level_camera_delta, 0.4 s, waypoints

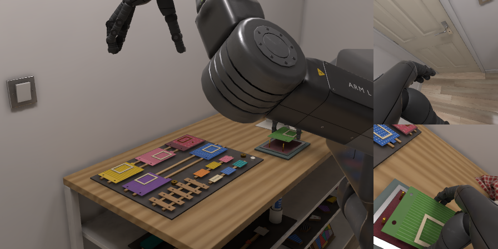R 407 587 1478, -7 99 -7, -76 -1 65, 90, tips 15 -7 123, 24 99 125, 6 98 125, -10 42 58, -22 41 53. L -69 114 715, 0 100 0, 100 0 -9, 96, tips 15 12 123, 21 -106 124, 4 -106 125, -13 -107 122, -28 -104 102. Base. Camera 646, 0 35 94, 100 0 0

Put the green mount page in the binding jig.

R498500500500500500486t500509502i500494501m500497501r500500500l501499501 L499500500500500500500 B500500500
